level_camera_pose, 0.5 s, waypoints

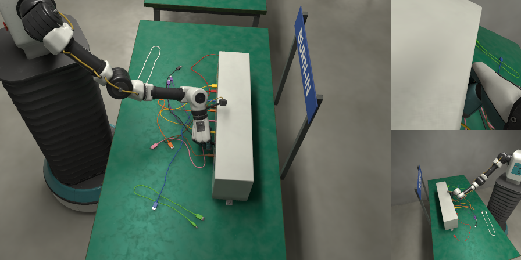R 104 1306 839, 29 96 -2, -9 0 -100, 0, tips 17 37 105, 19 54 108, 7 45 63, -10 43 56, -22 41 51. Base. Camera 1344, 3 82 57, 100 -3 0
R526827460529596498491500400000t500500500i500500500m500500500r500500500l500500500 B500500500

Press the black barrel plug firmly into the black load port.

R526826460530595498491501400003t500495501i499504500l501500500
